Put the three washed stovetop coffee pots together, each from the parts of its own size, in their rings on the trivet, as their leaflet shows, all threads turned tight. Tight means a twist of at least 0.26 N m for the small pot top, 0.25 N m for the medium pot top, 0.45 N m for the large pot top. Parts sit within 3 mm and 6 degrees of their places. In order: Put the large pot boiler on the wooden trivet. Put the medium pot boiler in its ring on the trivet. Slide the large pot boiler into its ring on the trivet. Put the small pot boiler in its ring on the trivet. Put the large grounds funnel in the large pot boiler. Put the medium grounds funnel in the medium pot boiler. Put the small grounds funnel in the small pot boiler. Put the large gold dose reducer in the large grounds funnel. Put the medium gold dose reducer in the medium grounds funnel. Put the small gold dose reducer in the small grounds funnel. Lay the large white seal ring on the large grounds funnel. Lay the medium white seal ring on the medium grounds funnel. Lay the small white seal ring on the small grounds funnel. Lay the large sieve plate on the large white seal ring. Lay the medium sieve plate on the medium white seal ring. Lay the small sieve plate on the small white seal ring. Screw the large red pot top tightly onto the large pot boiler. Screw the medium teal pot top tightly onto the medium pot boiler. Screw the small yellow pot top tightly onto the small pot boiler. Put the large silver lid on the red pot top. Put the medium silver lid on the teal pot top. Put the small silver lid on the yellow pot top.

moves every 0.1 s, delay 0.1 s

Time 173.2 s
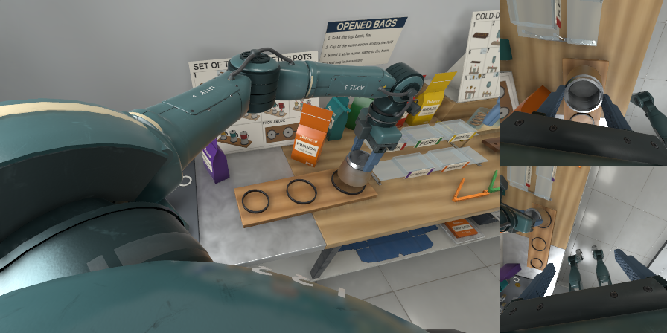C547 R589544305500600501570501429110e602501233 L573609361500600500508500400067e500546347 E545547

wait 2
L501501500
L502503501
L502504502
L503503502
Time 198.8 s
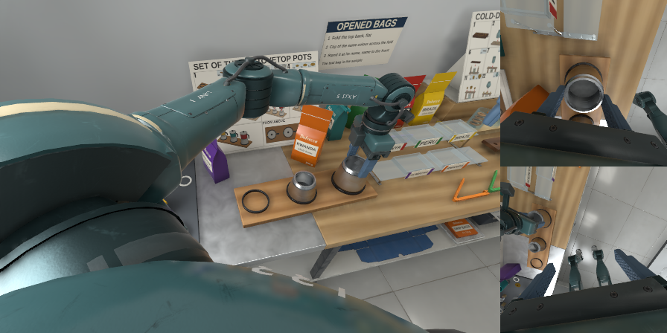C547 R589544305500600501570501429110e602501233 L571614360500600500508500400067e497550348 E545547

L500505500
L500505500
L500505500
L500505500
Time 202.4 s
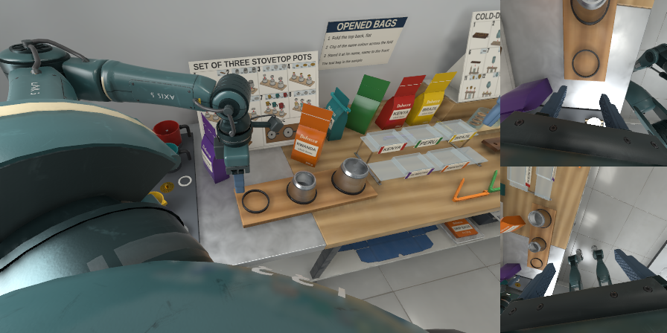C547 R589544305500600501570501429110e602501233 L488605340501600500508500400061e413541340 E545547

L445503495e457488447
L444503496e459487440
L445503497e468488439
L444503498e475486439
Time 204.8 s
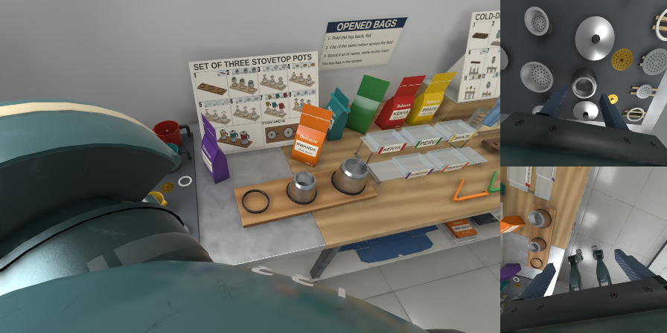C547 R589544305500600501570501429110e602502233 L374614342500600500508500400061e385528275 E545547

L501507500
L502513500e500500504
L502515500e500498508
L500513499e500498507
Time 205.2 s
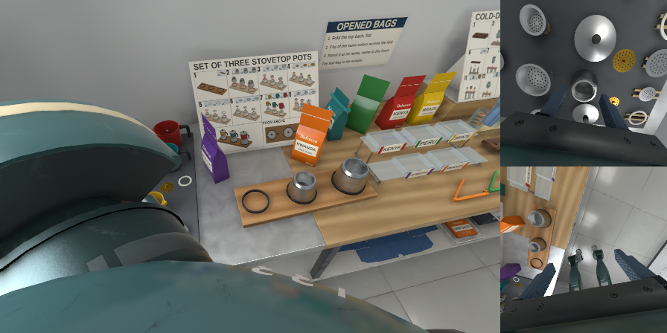C547 R589544305500600501570501429110e602501233 L374618342500600500508500400061e385528276 E545547

L500510499e500499505
L500508500
hold
hold
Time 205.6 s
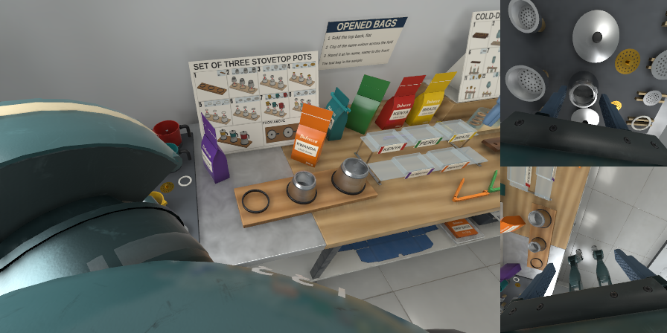C547 R589544305500600501570501429110e602501233 L374622342500600500508500400061e385528279 E545547

hold
L500500500500500500460
L500500500500500500460
L500500500500500500460
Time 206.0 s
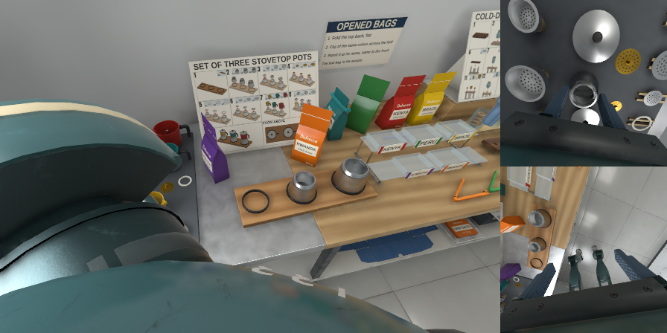C547 R589544305500600501570501429110e602501233 L374622342500600500508500400050e385528279 E545547

L500500500500500500460
L500500500500500500490
L500500500500500500490
L500500500500500500490
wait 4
L500490500
L503480500
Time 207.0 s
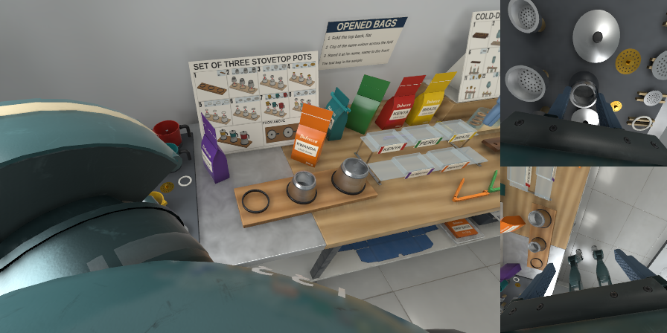C547 R589544305500600501570501429110e602501233 L374621342500600500508500400046e385528279 E545547

L514475502
L527475505
L540480507e503487502
L550486508e502491505
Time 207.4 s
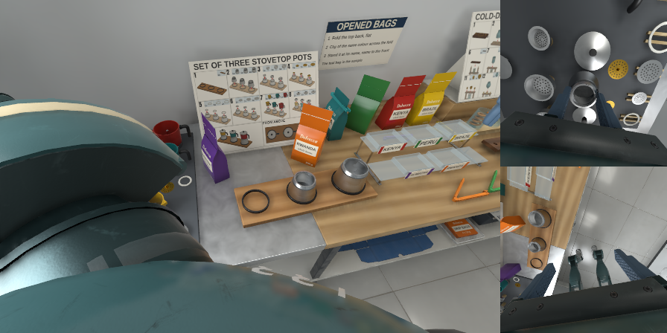C547 R589544305500600501570501429110e602501233 L385610344499600500508500400046e387521277 E545547

L554489508500500499500
L555489507
L555489506
L555489505e501498518
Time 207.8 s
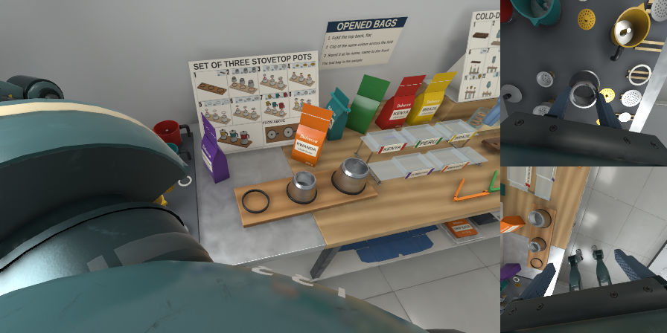C547 R589544305500600501570501429110e602501233 L405606347499600500508500400046e387518281 E545547

L555490504e501502521
L555490502
L554490501
L555490501500500499500
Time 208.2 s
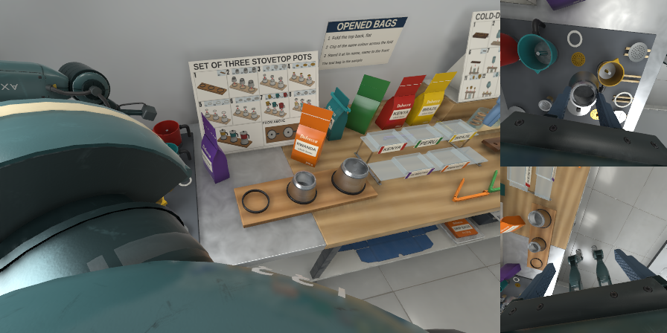C547 R589544305500600501570501429110e602501233 L429602348499600500508500400046e388518290 E545547

L555490500
L555490498e508516539
L554491497
L555491497500500499500
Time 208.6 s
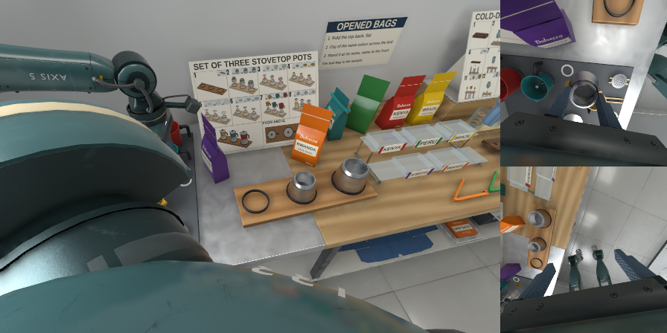C547 R589544305500600501570501429110e602502233 L452598348499600500508500400046e391522306 E545547

L556491495
L555491494
L554492493
L554493493499500500500
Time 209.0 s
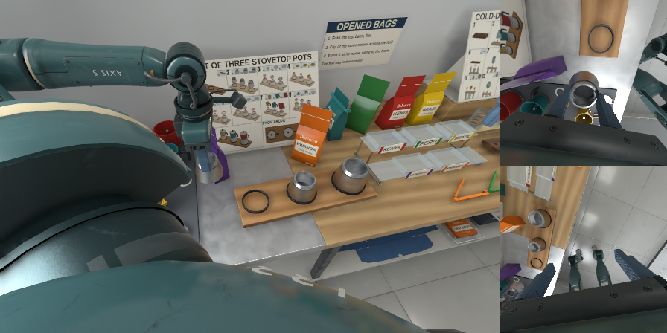C547 R589544305500600501570501429110e602501233 L475594346500600500508500400046e401532327 E545547

L555495492
L552500491
L537518493
L518537496
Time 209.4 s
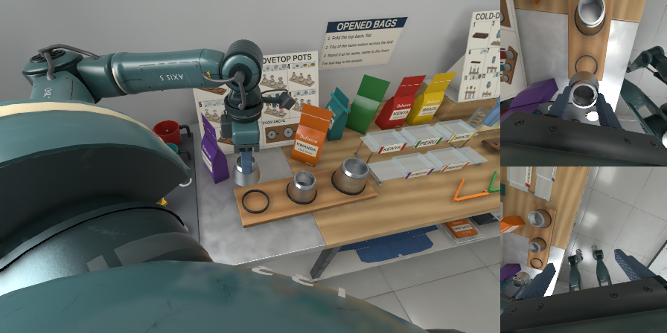C547 R589544305500600501570501429110e602501233 L499596342499600500508500400046e424547347 E545547

L505545499
L501541500
L500531500
L500521500
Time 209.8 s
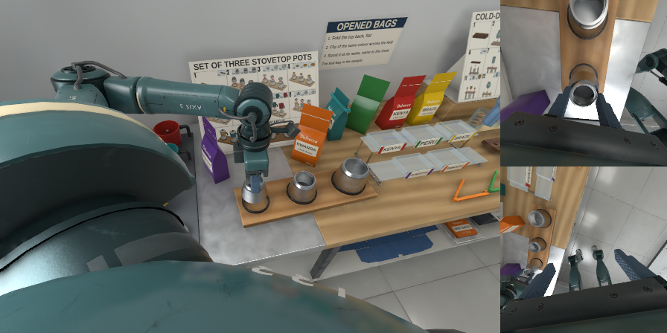C547 R589544305500600501570501429110e602501233 L500613342499600500508500400046e426552347 E545547

L500510500
L499503500
hold
hold
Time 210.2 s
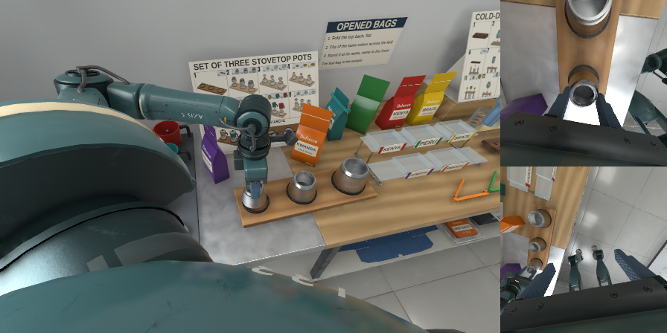C547 R589544305500600501570501429110e602501233 L500615342500600500508500400046e426553347 E545547

L500500500
L501502500
L502504501e503498502
L503505501
L502505501
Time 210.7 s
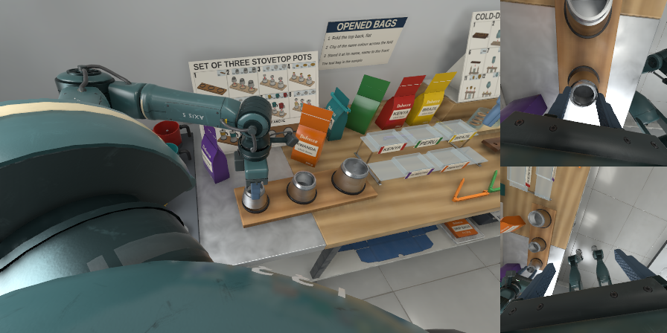C547 R589544305500600501570501429110e602501233 L501616342500600500508500400046e426553347 E545547

L501505500
L501505500500500499500
L501505500
L500506501
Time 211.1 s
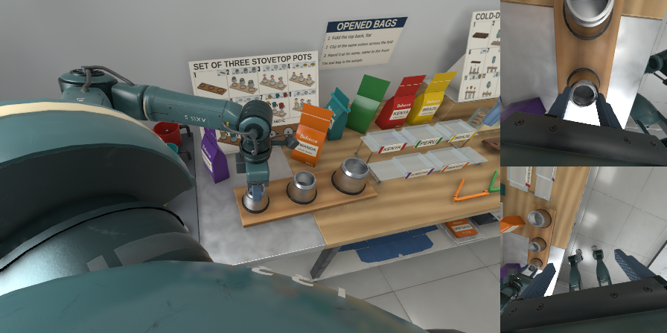C547 R589544305500600501570501429110e602501233 L501619342500600500508500400046e427553347 E545547

L500506500
L500505500
L500505500
L500500500
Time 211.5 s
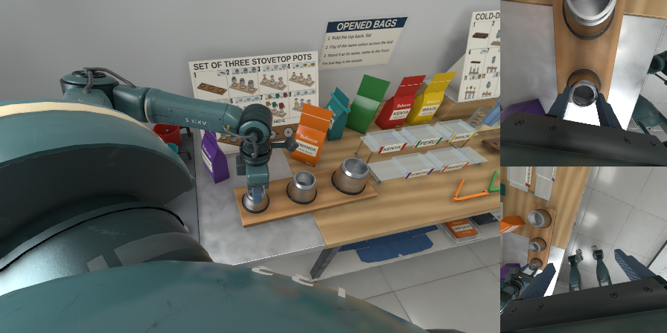C547 R589544305500600501570501429110e602501233 L502620343500600500508500400046e427554348 E545547

hold
hold
hold
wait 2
L499500500500500500511
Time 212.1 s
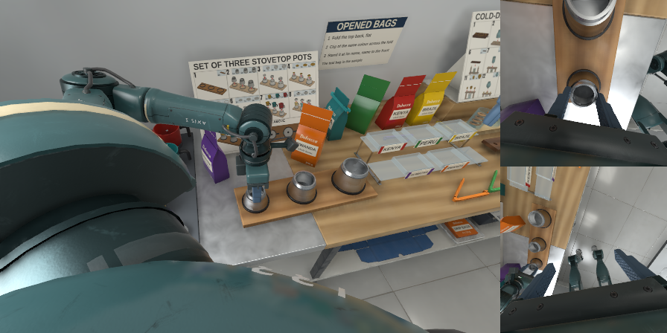C547 R589544305500600501570501429110e602501233 L501620342500600500508500400046e427554347 E545547

hold
hold
hold
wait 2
L499491500
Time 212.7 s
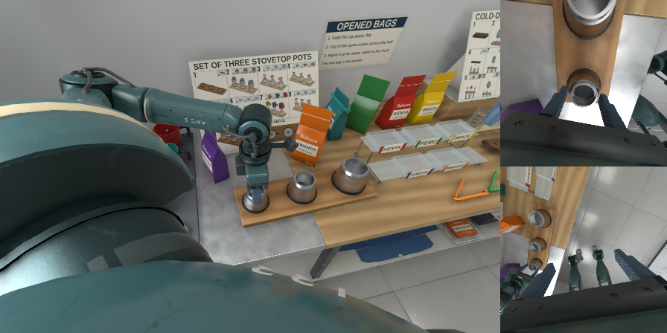C547 R589544305500600501570501429110e602501233 L501620342500600500508500400057e427554347 E545547

L495482499
L481480496
L465482494
L453486494
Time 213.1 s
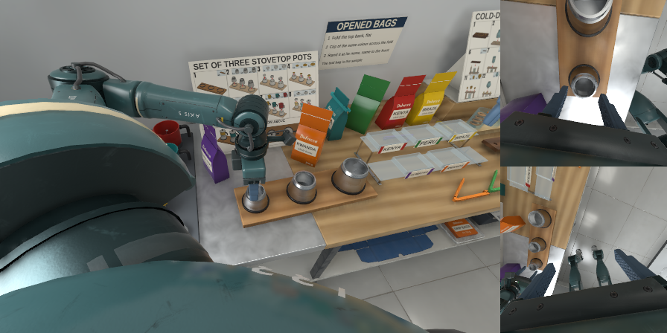C547 R589544305500600501570501429110e602501233 L498614342500600500508500400057e423550346 E545547

L449490495500500500514
L448492496
L448493497500500501500
L447495499
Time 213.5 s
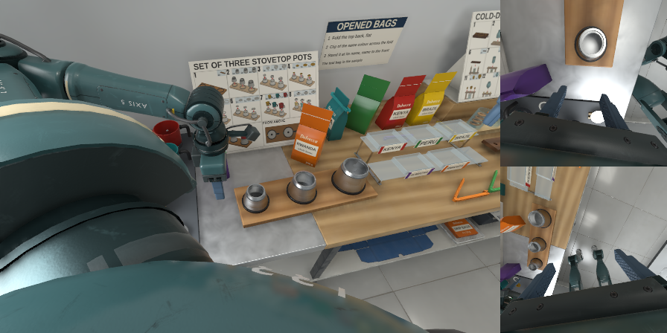C547 R589544305500600501570501429110e602501233 L474609339501600500508500400070e401529327 E545547

L447496500e475464449
L446496503e481469449
L447496504e487474452
L447497506e492478457
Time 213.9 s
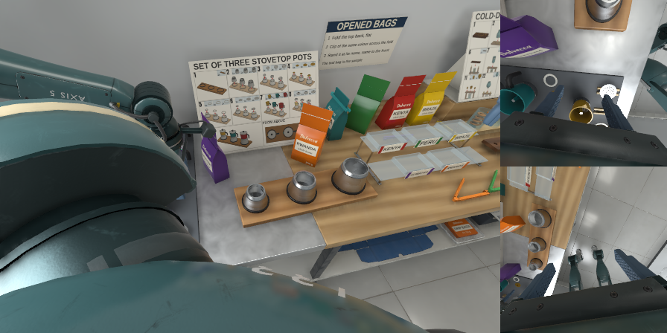C547 R589544305500600501570501429110e602501233 L454607339500600500508500400071e394518310 E545547

L448498507e495484463
L447499510501500501500e497488469
L447499511e498493476
L448499513e498498482
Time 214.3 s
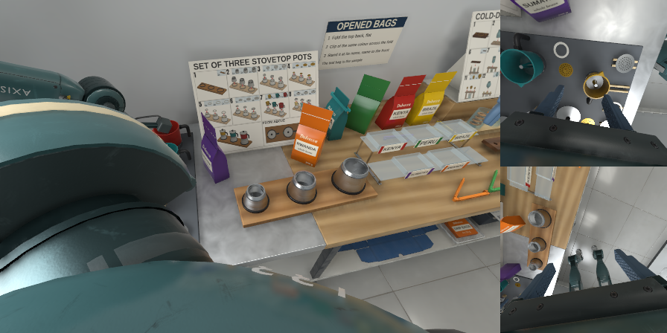C547 R589544305500600501570501429110e602501233 L432606342500600500508500400071e391511294 E545547

L449500514e497502487
L449501516e497506494
L450501517500501501500e497508499
L451502519e497510504
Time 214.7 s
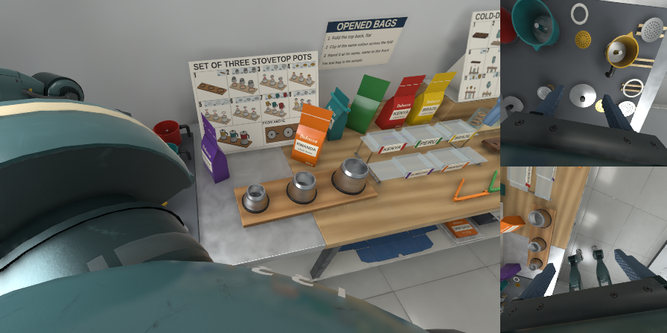C547 R589544305500600501570501429110e602501233 L410606348501600500508500400071e390511288 E545547

L451503520500500501500e496514507
L452505522
L454506523
L460508521
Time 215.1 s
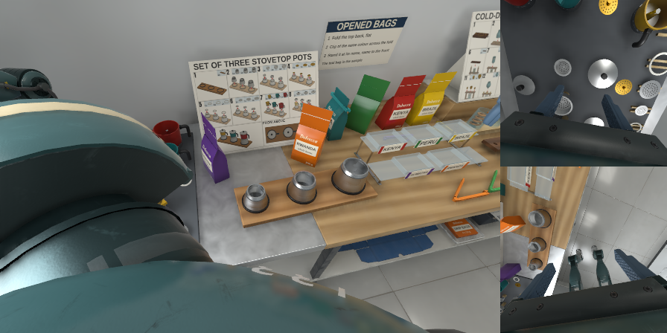C547 R589544305500600501570501429110e602501233 L386608358500600500508500400071e388519293 E545547

L468509518
L478510513
L487509508
L494506504
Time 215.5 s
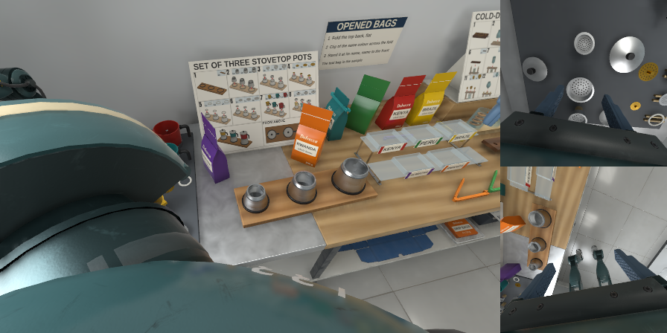C547 R589544305500600501570501429110e602501233 L375611364501600500508500400071e388523298 E545547

hold
hold
hold
L500507499
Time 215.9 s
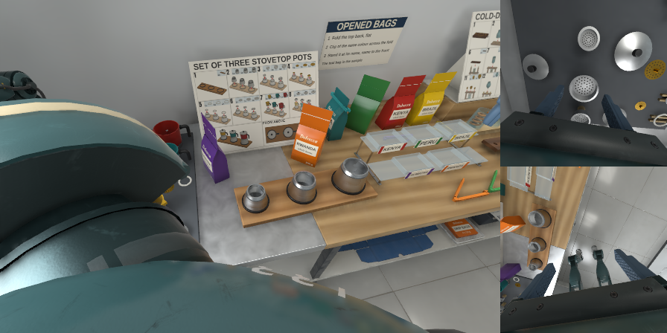C547 R589544305500600501570501429110e602501233 L373613365500600500508500400071e388525300 E545547

L500515499
L501516500
L501511501
L500506500
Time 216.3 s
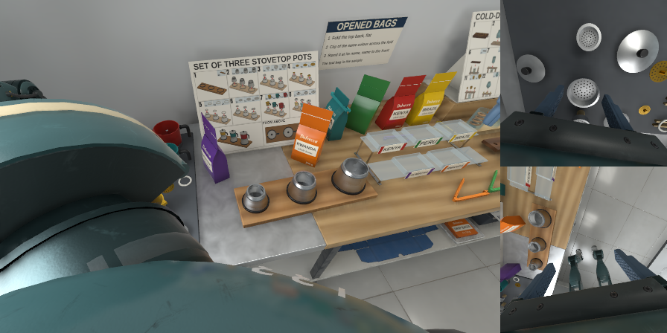C547 R589544305500600501570501429110e602501233 L373618365500600500508500400071e389527301 E545547

hold
hold
L500500499500500501483
hold
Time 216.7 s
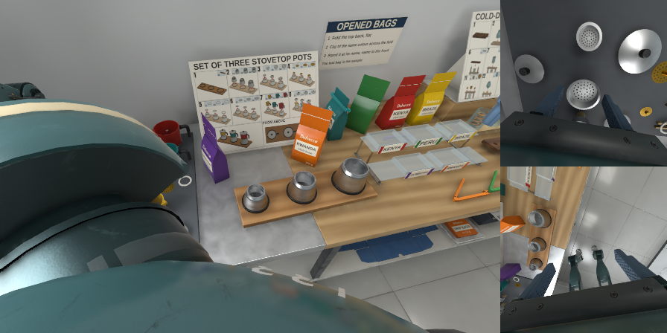C547 R589544305500600501570501429110e602501233 L373619365500600500508500400071e389527302 E545547

L500499500500500500500
hold
L500500500
L500500500500500500493
L500500500500500500504
hold
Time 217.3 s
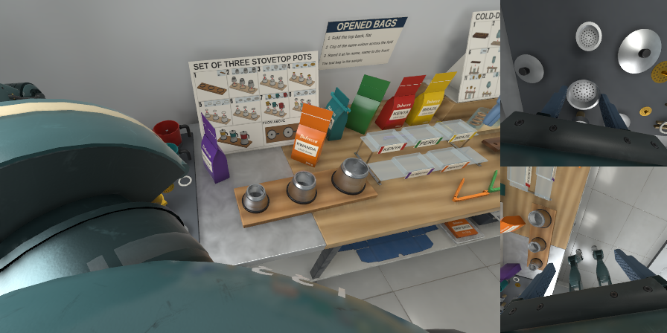C547 R589544305500600501570501429110e602501233 L373619365500600500508500400059e389527302 E545547

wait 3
L500490500
L500479500e499493491
L502465500e499488487
L507456501e500484487
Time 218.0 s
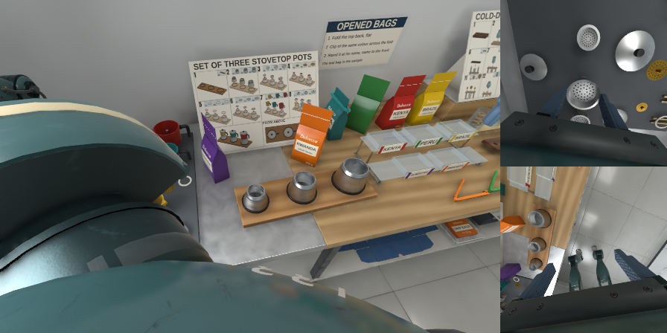C547 R589544305500600501570501429110e602501233 L374610365500600500508500400059e388524299 E545547

L516454503
L526457505
L535462507
L541467508500500499500
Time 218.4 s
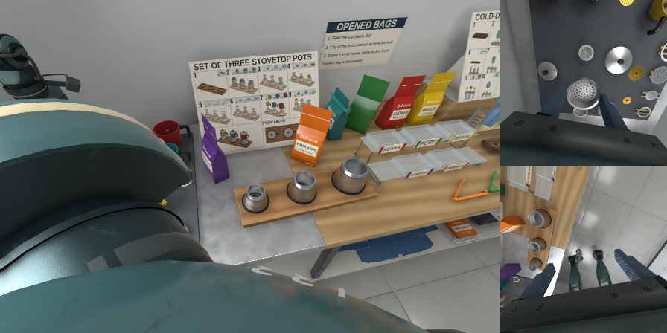C547 R589544305500600501570501429110e602502233 L384592367499600500508500400059e390515295 E545547

L545472508
L547475508
L549478508e504495509
L551480507e504498512
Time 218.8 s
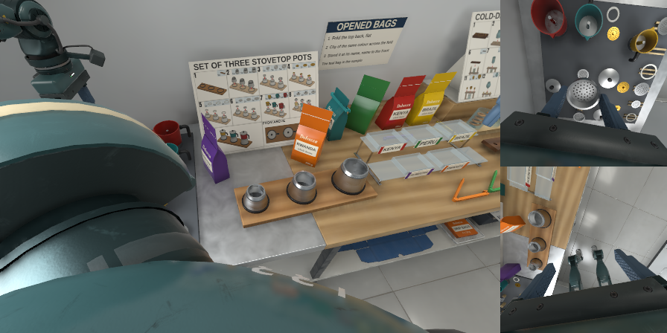C547 R589544305500600501570501429110e602502233 L401582370499600500508500400059e392511297 E545547

L551483506
L552485506
L552486505
L553487505500500499500
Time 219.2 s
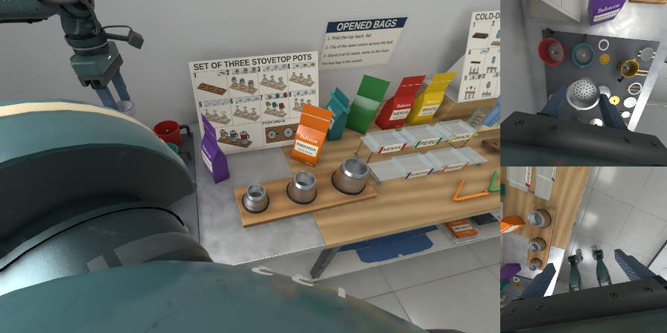C547 R589544305500600501570501429110e602502233 L423575373499600500508500400059e394510303 E545547

L553488504
L553490503
L554491502
L554492501
